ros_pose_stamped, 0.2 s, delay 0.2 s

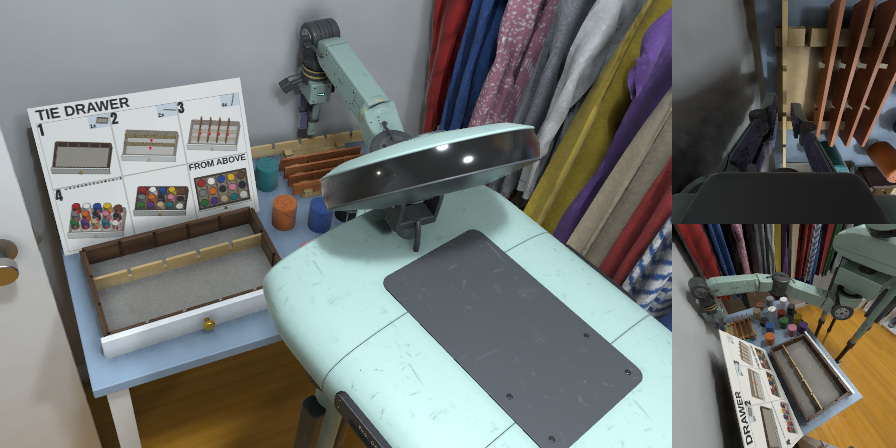R 787 -359 81, 0 0 -100, -96 28 0, 17. Base. Camera -184 469 1056, 49 -50 -72, -61 -78 12
pose: {position: {x: 0.7875, y: -0.3591, z: 0.0807}, orientation: {x: -0.601, y: 0.799, z: 0.000, w: 0.000}}
gripper: {position: 0.0170}
base: {forward: 0.0000, left: 0.0000, turn_left: 0.000}

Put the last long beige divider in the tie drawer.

pose: {position: {x: 0.7846, y: -0.3708, z: 0.0325}, orientation: {x: -0.601, y: 0.799, z: 0.000, w: 0.001}}
